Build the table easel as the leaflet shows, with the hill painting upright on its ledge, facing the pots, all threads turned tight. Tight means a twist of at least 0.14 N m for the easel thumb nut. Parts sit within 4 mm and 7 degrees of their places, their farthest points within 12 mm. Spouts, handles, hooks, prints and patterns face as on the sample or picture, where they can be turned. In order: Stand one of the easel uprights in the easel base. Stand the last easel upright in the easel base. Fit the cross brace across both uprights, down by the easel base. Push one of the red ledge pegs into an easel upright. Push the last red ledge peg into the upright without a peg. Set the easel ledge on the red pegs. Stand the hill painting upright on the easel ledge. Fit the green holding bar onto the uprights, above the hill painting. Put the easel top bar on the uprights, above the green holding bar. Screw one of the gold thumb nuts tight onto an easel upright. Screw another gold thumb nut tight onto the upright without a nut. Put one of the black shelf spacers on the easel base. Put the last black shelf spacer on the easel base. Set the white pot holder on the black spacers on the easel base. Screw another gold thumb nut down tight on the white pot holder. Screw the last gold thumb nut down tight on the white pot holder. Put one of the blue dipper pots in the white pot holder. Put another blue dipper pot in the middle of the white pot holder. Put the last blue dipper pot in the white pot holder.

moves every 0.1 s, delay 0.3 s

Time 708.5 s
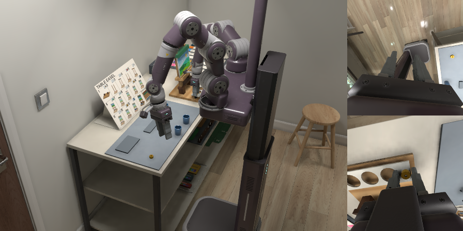C534 R541820783500600500480500402031e554699758 L495744567519596481442526577040e518628591

R501499499500447500500
R501499499500447500500
R501499499500448500500
R501499499500448500500
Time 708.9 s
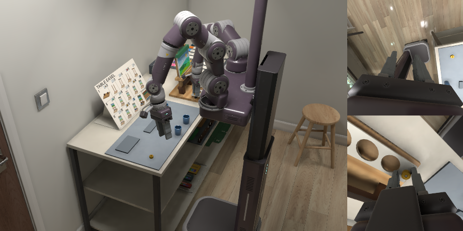C534 R541820783500600500547500412031e554699757 L495744567519596481442526577040e518628591

R501499499500447500500
R501499499501447500500
R500499500501448500500
R500499499500448500500
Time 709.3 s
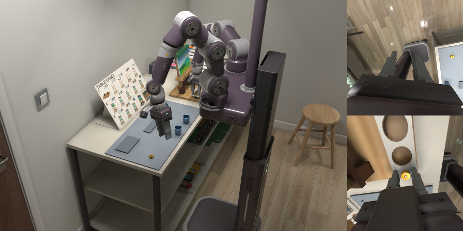C534 R541820783500600500598500480031e554699757 L495744567519596481442526577040e518628591

R501499499500447500500
R501499499501447500500
R501499500501447500500
R501499500501448500500
